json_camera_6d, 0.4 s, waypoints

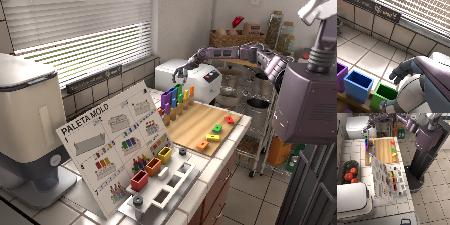R 54 -162 1385, -22 96 19, -83 -29 48, 41, tips 12 13 105, 20 66 105, 6 66 106, -9 34 55, -18 33 50. Base. Camera 643, 3 -88 -48
{"arm": {"position": [0.054, -0.162, 1.385], "rotation": [-0.510, 0.052, -0.859, -0.831, -0.288, 0.476], "gripper": 0.041, "thumb": [0.012, 0.013, 0.105], "index": [0.020, 0.066, 0.105], "middle": [0.006, 0.066, 0.106], "ring": [-0.009, 0.034, 0.055], "little": [-0.018, 0.033, 0.050]}, "base": [0.000, 0.000, 0.000]}

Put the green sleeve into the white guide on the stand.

{"arm": {"position": [0.054, -0.138, 1.404], "rotation": [-0.511, 0.055, -0.858, -0.830, -0.292, 0.476], "gripper": 0.041, "thumb": [0.012, 0.013, 0.105], "index": [0.020, 0.066, 0.105], "middle": [0.006, 0.066, 0.106], "ring": [-0.009, 0.034, 0.055], "little": [-0.018, 0.033, 0.050]}, "base": [0.000, 0.000, 0.000]}
